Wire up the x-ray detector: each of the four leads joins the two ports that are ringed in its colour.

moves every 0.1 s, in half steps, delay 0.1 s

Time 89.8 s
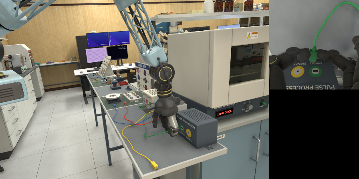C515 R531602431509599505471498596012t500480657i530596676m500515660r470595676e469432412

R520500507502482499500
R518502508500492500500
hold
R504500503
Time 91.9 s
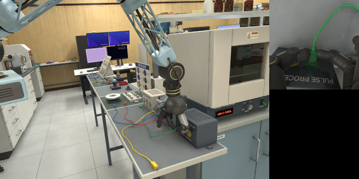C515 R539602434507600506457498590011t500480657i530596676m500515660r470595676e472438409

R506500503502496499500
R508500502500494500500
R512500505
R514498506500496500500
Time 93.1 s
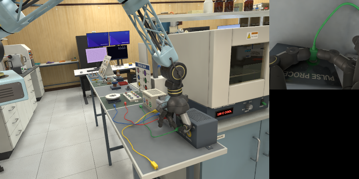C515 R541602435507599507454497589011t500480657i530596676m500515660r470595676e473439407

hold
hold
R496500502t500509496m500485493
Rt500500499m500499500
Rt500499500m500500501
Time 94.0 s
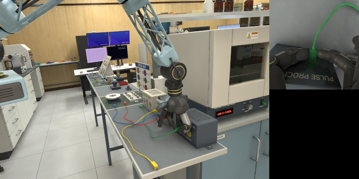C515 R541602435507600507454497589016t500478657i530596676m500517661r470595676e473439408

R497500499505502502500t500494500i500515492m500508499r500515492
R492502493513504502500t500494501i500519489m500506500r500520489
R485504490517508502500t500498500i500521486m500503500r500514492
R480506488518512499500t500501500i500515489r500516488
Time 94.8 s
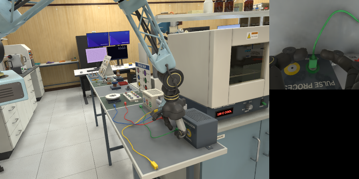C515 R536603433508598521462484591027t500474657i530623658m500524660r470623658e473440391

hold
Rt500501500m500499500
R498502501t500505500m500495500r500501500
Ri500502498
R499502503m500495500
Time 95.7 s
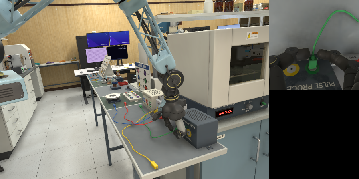C515 R536604433507597521462483591013t500480658i530622659m500516660r470625657e473440391

Rt500504500
R503500501t500504500
R506500503t500504498i500501499m500493497r500498501
R509500504t500501500i500502498m500500501r500499500
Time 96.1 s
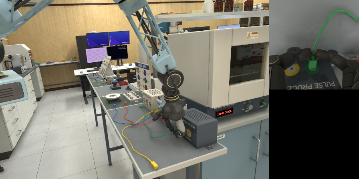C515 R536604433508597521462483591006t500483658i530622659m500512660r470625657e473441391

R509498504m500499500
R510496506t500503499i500501499m500496498r500498502
R512496509t500506497i500497503m500491495r500496504
R515496510t500505497i500493506m500493496r500492506
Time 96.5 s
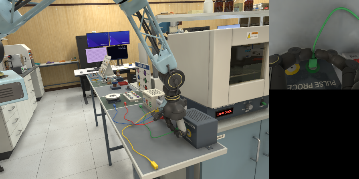C515 R537604434507597521462483591004t500484658i530621660m500511660r470623658e473441391

R516498509t500503498i500491507m500495497r500492506
R519498510t500502499m500496498r500492506
R525498512i500497502m500497499r500492505
R501500502t500504499i500498501m500494498r500492505
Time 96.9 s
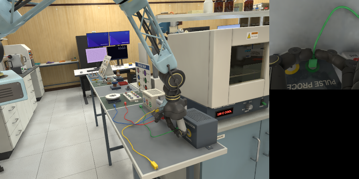C515 R537604434507597521463483591003t500485657i530613667m500511659r470614665e473441391

Ri500497502r500492505
Ri500494504r500493504
Ri500493504m500494497r500493504
Ri500496503r500493504
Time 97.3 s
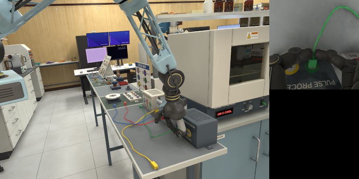C515 R537604434508597521463483591002t500485657i530609669m500511660r470605671e473441391

Ri500497502r500494503
R502498504t500505498i500499500m500491496r500497502
Rt500509495i500504497m500486491r500501500
R499498503t500511494i500501499m500482489r500500501
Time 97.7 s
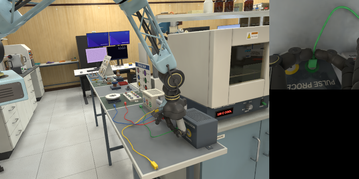C515 R537603434508597521462483591002t500485657i530603673m500511660r470598675e473441391

R496498502t500512494i500497502r500498501
R496498500i500495503
Ri500496502
Rr500498500
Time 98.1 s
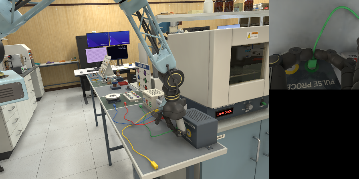C515 R537603434508597521462483591000t500486657i530603673m500509659r470597676e473441391

Ri500498501
Ri500497501
Rt500510494i500499500m500484490r500502500
Rt500500498i500509495m500497496r500511495
Rt500487501i500518489m500514500r500521488
Rt500480503i500519488m500522501r500516490
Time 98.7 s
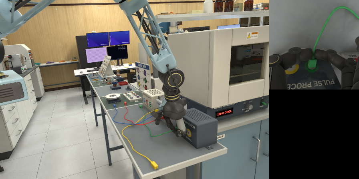C515 R537603434508597521462483591002t500485657i530604672m500510659r470601673e473441391

Rt500479501i500515489m500522502r500516489
Rt500488500i500510491m500513501r500512490
Rt500495499m500505500r500509492
Rm500501500r500505496
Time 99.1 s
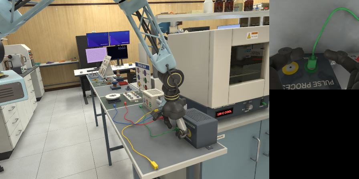C515 R536603434507597521462483591043t500466658i530622659m500532660r470621660e473440391

R497494499
R495478498
R488456504i500501500
R479432520
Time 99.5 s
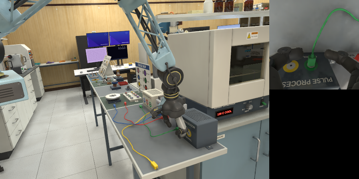C515 R536600434508597521462483591045t500465658i530624657m500533660r470625657e472439391

R470432546501500497500
R467454574
R467482595501502497500
R471496606
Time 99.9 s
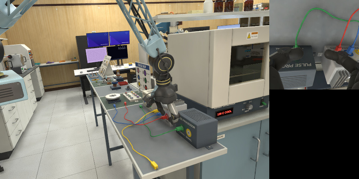C515 R529589445509597522462483591045t500465658i530625657m500533660r470625657e466428396

R471500606501500497500
R473500606501500497500
R472500604501500497500
R470500605501500497500
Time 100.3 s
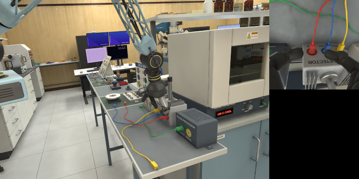C515 R524589468511597522463484591045t500465658i530625657m500533660r470625657e465426413

R470500605501500497500
R471500606503502496500
R473500606
R472500604501500497500
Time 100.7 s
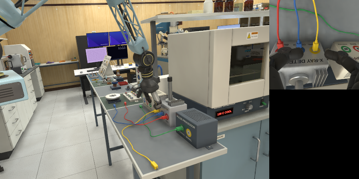C515 R517589490513596523463483591045t500465658i530625657m500533660r470625657e462425431

R472500604501500497500
R470500605501500497500
R470500605503500496500e462506591
R470500605503500496500e458508591
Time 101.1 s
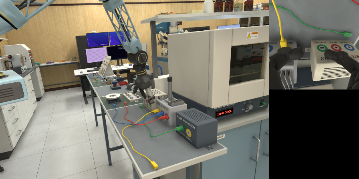C515 R512589512515596524463483591045t500465658i530625657m500533660r470625657e457427448

R472504604500502496500e461516587
R473516601500502496500e467526582
R474532591e474536578
R482548571501500497500
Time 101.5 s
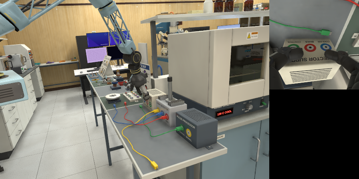C515 R505591534517596524463484592045t500465658i530625657m500533660r470625657e449430466

R487554548
R494544526503500496500
R496526514
R496510505502500499500
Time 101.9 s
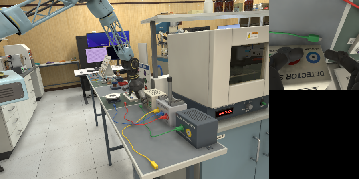C515 R503601543519595525463484592045t500465658i530625657m500533660r470625657e447439478

hold
hold
hold
hold
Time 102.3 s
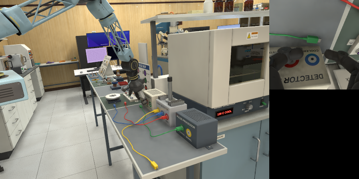C515 R503602543519595525463483592045t500465658i530625657m500533660r470625657e447440478

R504510503
R506520503
R506534503
R506540503500498500500
R505534504
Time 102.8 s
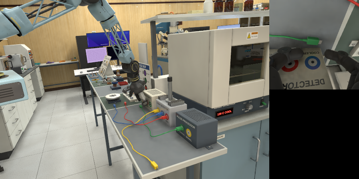C515 R504606544519595525463483592045t500465658i530625657m500533660r470625657e448444479

R500522500
R492508498500494500500
R480502493499488503500
R466500487496480505500
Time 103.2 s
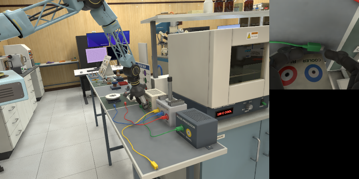C515 R504611544518595525461483591045t500465658i530625657m500533660r470625657e451448480

R454500482495472507500
R445500482495468507500
R446500479495466507500
R449496482493468508500
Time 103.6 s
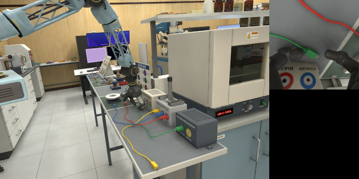C515 R494611541510596524446485583045t500465658i530625657m500533660r470625657e454446474

R457492483492468507500
R474492489495466503500
R491492496496466502500
R500494500496464500500
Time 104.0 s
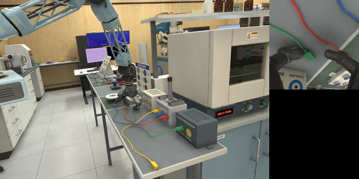C515 R485610538501598521428486568045t500465658i530625657m500533660r470625657e456444470

R500492500497464499500m500498500e513506486
R498492501497464499500t500503500m500495500
R498492501497464499500t500507500m500495500
R500494500496464497500m500495500
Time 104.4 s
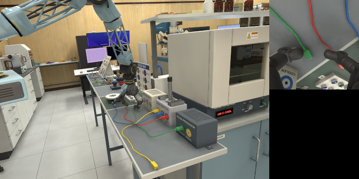C515 R485608537497598518412488547042t500465658i530625657m500531660r470625657e459445466

R498492501496464497500t500505500m500496500
R497492499496464497500t500500499m500498499
R499492498499464498500t500503498i500497502m500492497r500497502
R501492497499464498500t500501500i500499500m500499500r500500499
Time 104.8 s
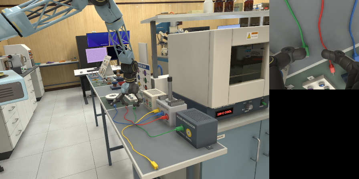C515 R485607537494599514403491522031t500471658i530625657m500526660r470625657e461446464

R499492498498464496500t500501500i500500499m500497500r500500499
R499494498498462496500t500501501i500502498m500503502r500502498
R500494496498464496500i500502499
R503496494499464498500
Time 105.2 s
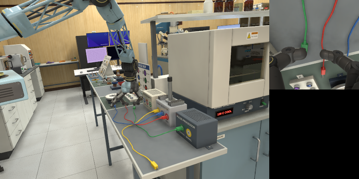C515 R484605537493599511400493495027t500472657i530624657m500523659r470624657e463447461

R500496496499464498500m500501500
R500498496498464496500
R502496495500466496500
R502496495501474497500
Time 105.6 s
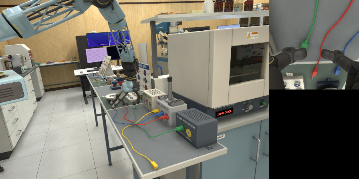C515 R485605536492599508405495468029t500473658i530625657m500525660r470624657e465449458

R502498495499482498500
hold
R499500503500498500500
hold
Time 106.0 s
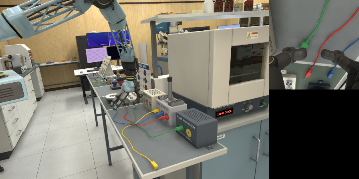C515 R485604535493599507411496455029t500473658i530625657m500525660r470624657e466449457

hold
R503502501500508500500
R505504502500516500500
R509506504500526500500
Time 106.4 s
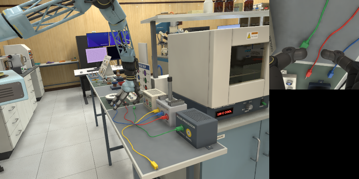C515 R485604535493599507410496457029t500473658i530625657m500525660r470624657e466449457

R510506506500534500500
R511508508500536500500
R513510507500536500500
R509514504500538500500
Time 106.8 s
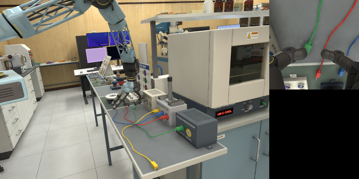C515 R487606536494599509403496478029t500473658i530625657m500525660r470624657e465449460

R506514503499536498500
R504518503501524497500
R503522501502510499500
R502520499500504500500
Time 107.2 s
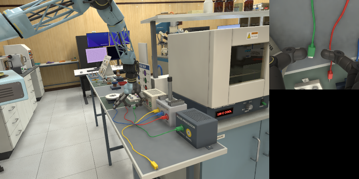C515 R489609537497599510400497502029t500473658i530625657m500525660r470624657e462450465

R502512499500500500500t500502500m500498500
R496506500500492500500t500505500m500495500
R495504498500486500500m500495500
R497504499500486500500t500504500m500495500
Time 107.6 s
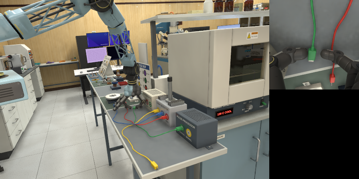C515 R489612537497599510400497501025t500475658i530625657m500523660r470624657e463452465

R496502500500492500500t500503500m500495500
R496500500500496500500t500503500m500495500
Rt500503500m500495500
Rt500502498i500499501m500495497r500499501
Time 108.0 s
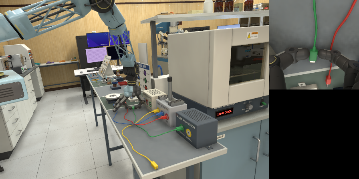C515 R488613537496599510400497494016t500478658i530625657m500517660r470624657e464453465

Rt500508495i500496503m500485491r500497503
Rt500514491i500492506m500477484r500494505
Rt500515491i500493506m500475484r500492506
Rt500516491i500492506m500475484r500492506
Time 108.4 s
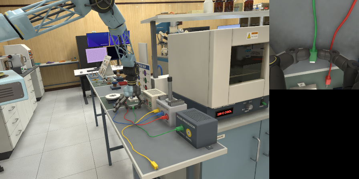C515 R488613537496599510400497494012t500480657i530620661m500515659r470622659e464453465

Rt500516492i500492506r500492506
Ri500492506m500474484r500492505
Ri500492505r500492505
Rt500516491i500492505r500492505
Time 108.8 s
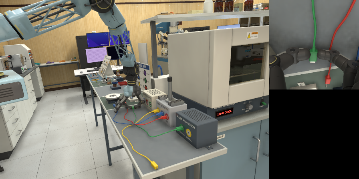C515 R488612537496599510400496494011t500480657i530615665m500515659r470612666e464453464

R503498501501502497500i500492505m500473483r500492505
R503490501501506497500i500492505r500492505
R502480499501512497500i500492505r500492504
R501470497499524498500i500492505r500492504
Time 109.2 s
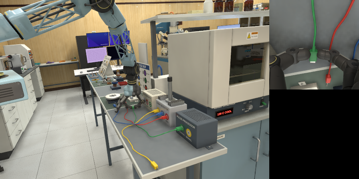C515 R488611537495599510400496496011t500480657i530609669m500515659r470606670e464452464

R502466495499532498500i500492505r500494503
R506466490499534498500
R507472480499534498500i500496502r500496503
R510476476500534500500
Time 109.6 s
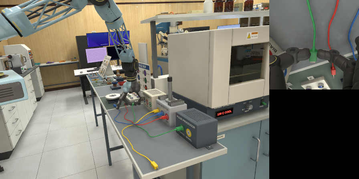C515 R489605536499599510401497517011t500480657i530600675m500515659r470598674e459445465

R512484471500536500500
R514490467500536500500
R516494466499534498500i500499500r500499500
R516496466497534499500
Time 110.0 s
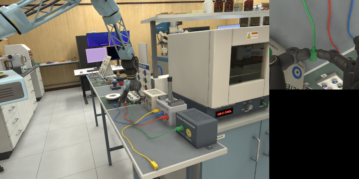C515 R491601530502599511409497542011t500480657i530598675m500515659r470595677e456439465

R514498467498534501500i500498500
R516500466500534500500
R516500466499536498500
R518500470499536498500e484492513
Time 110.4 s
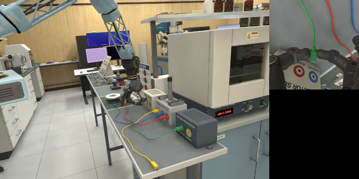C515 R495601523504599509422497563011t500480657i530595676m500515659r470594676e454436465

R522500472499534498500e488494511
R525502475498534501500e494500510
R528502480498534501500
R527502490500530500500
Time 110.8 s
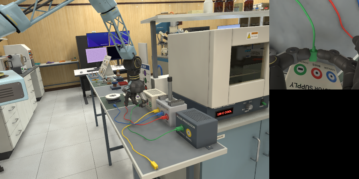C515 R499601517507599508441498581011t500480657i530595676m500515659r470594676e452435467

R525502500499522498500
R524502503499512498500
R516502505
R508500502500502500500
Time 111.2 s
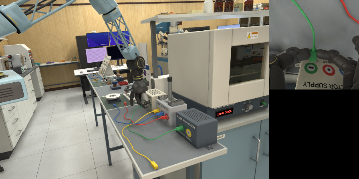C515 R505602516508599506456498590011t500480657i530595676m500515659r470594676e452437469

hold
hold
hold
R503500501
